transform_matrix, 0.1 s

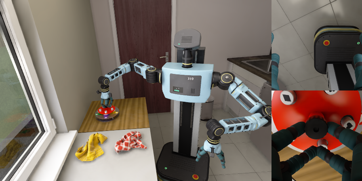R 176 -593 811, 0 0 -100, -100 6 0, 22, tips 19 -20 130, 19 19 131, -19 5 126, -19 -5 126. L 390 198 718, 0 0 -100, 0 -100 0, 112, tips 19 66 131, 19 -66 131, -19 -66 131, -19 66 131. Base. Camera 1167 157 1493, -81 -40 -42, -41 91 -8
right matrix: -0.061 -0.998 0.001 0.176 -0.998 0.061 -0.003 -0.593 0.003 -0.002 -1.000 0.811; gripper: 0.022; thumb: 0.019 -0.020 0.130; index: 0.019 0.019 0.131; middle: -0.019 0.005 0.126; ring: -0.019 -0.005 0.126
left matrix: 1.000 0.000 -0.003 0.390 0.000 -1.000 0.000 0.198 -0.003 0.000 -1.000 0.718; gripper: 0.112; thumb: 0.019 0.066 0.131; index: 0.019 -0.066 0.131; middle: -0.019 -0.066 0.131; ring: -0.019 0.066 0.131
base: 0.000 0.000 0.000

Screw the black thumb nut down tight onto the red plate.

right matrix: -0.119 -0.993 0.001 0.176 -0.993 0.119 0.003 -0.592 -0.003 0.000 -1.000 0.809; gripper: 0.007; thumb: 0.018 0.010 0.115; index: 0.020 -0.025 0.100; middle: -0.019 -0.022 0.106; ring: -0.019 0.021 0.105
left matrix: 1.000 0.000 -0.001 0.390 0.000 -1.000 -0.001 0.198 -0.001 0.001 -1.000 0.718
